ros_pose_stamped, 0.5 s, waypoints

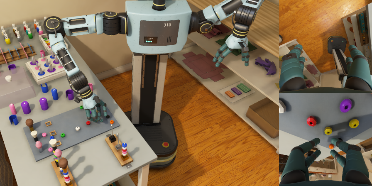R 394 -310 52, 22 39 -90, -89 46 -1, 26, tips 18 -21 131, 19 21 131, -19 21 131, -19 -21 131. L 385 276 361, 0 0 -100, 0 -100 0, 112, tips 19 66 131, 19 -66 131, -19 -66 131, -19 66 131. Base. Camera 1333 -246 1076, -73 10 -68, 10 99 4
right_pose: {position: {x: 0.3939, y: -0.3096, z: 0.0525}, orientation: {x: -0.506, y: 0.832, z: 0.112, w: 0.198}}
right_gripper: {position: 0.0260}
right_thumb: {thumb_x: 0.0182, thumb_y: -0.0211, thumb_z: 0.1307}
right_index: {index_x: 0.0186, index_y: 0.0211, index_z: 0.1307}
right_middle: {middle_x: -0.0186, middle_y: 0.0210, middle_z: 0.1308}
right_ring: {ring_x: -0.0186, ring_y: -0.0210, ring_z: 0.1308}
left_pose: {position: {x: 0.3851, y: 0.2763, z: 0.3614}, orientation: {x: 1.000, y: 0.001, z: -0.001, w: 0.000}}
left_gripper: {position: 0.1117}
left_thumb: {thumb_x: 0.0186, thumb_y: 0.0661, thumb_z: 0.1310}
left_index: {index_x: 0.0186, index_y: -0.0661, index_z: 0.1310}
left_middle: {middle_x: -0.0186, middle_y: -0.0661, middle_z: 0.1310}
left_ring: {ring_x: -0.0186, ring_y: 0.0661, ring_z: 0.1310}
base: {forward: 0.0000, left: 0.0000, turn_left: 0.000}

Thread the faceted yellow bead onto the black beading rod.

right_pose: {position: {x: 0.3823, y: -0.3147, z: 0.0494}, orientation: {x: -0.532, y: 0.818, z: 0.117, w: 0.185}}
right_gripper: {position: 0.0261}
right_thumb: {thumb_x: 0.0181, thumb_y: -0.0211, thumb_z: 0.1307}
right_index: {index_x: 0.0186, index_y: 0.0215, index_z: 0.1306}
right_middle: {middle_x: -0.0186, middle_y: 0.0213, middle_z: 0.1309}
right_ring: {ring_x: -0.0186, ring_y: -0.0211, ring_z: 0.1306}
left_pose: {position: {x: 0.3852, y: 0.2765, z: 0.3613}, orientation: {x: 1.000, y: 0.001, z: 0.000, w: 0.000}}
base: {forward: 0.0000, left: -0.0001, turn_left: 0.000}
